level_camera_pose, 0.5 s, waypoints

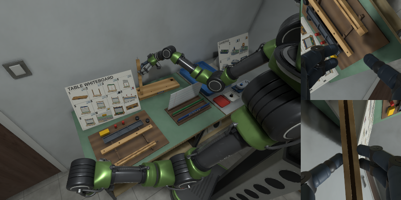R -65 628 857, -75 56 -35, 28 -20 -94, 17, tips 0 -17 145, 12 16 146, -12 16 146. L -195 694 224, 10 79 61, -29 61 -74, 37, tips 0 28 145, 12 -27 146, -12 -27 146. Base. Camera 874, 1 73 68, 100 -1 0
R484657464425556465528480406017t500500500i500500500m500500500 L451673306510579561471561426037t500500500i500500500m500500500 B500500500

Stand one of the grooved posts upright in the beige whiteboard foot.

R481661472426556462544499410002t500514495i500488495m500487495 L451674306510579561471561426038
